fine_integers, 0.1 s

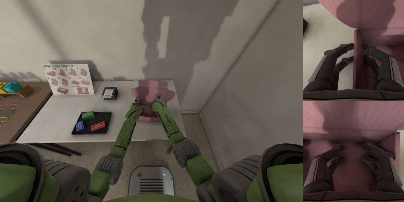R 616 -58 29, 51 -2 -86, -3 -100 1, 40, tips 18 -28 146, 18 28 147, -18 31 147, -18 -35 148. L 632 126 44, 78 1 -63, -9 -99 -12, 18, tips 18 29 145, 18 -5 145, -18 -2 142, -18 35 148. Base. Head 0 52. Camera 105 1 791, 62 0 -79, 0 -100 0
61593,-5798,2902,30141,-471,8347,3999,1847,-2775,14643,1842,2824,14670,-1842,3099,14708,-1842,-3504,14830,63222,12583,4423,-27674,2061,-13172,1765,1821,2893,14533,1842,-472,14478,-1842,-175,14202,-1842,3505,14813,0,0,0,-2,9082

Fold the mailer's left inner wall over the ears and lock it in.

61062,-6437,1393,30066,-195,8157,3988,1853,-2756,14635,1842,2803,14671,-1842,3399,14608,-1842,-3303,14930,63472,12921,4462,-27618,2153,-13315,1518,1822,2911,14536,1842,-258,14378,-1842,225,14002,-1842,1659,14411,0,-3,3,1,9081
